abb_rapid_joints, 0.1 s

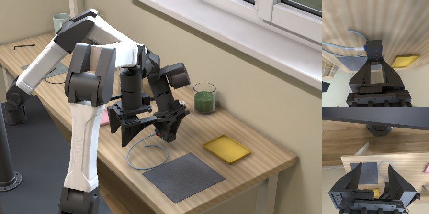R joints 45 22 89 70 90 46, 272 -42 171, -1 -1 -100, 1 100 -1, 75. L joints 27 44 84 33 71 -44, 482 53 51, 14 -45 -88, 96 27 2, 29. Camera -184 -1215 1008, 39 77 -51, 89 -46 -1
T_ROB_R: MoveAbsJ [45.1,21.5,89.3,70.2,89.9,45.7], vmax, fine, tool0;
T_ROB_R: g_MoveTo 75.0;
T_ROB_L: MoveAbsJ [27.1,43.5,83.5,32.8,70.5,-44.2], vmax, fine, tool0;
T_ROB_L: g_MoveTo 29.4;

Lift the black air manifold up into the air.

T_ROB_L: MoveAbsJ [29.2,46.3,83.3,31.7,70.9,-44.0], vmax, fine, tool0;
T_ROB_L: g_MoveTo 19.4;
